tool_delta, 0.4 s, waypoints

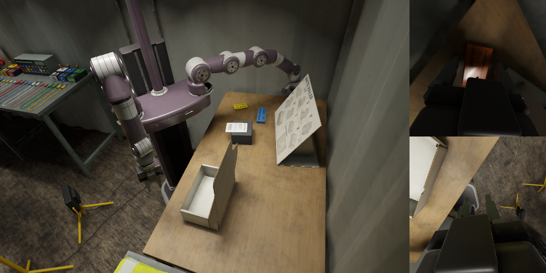R -314 778 574, -7 100 -5, -89 -8 -45, 34. L 483 901 1218, 29 95 -11, 21 -17 -96, 84. Base. Camera 928, -9 67 73, 99 13 0

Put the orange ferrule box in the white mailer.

R500501500500500500500 L499499505499501500494 B500500500
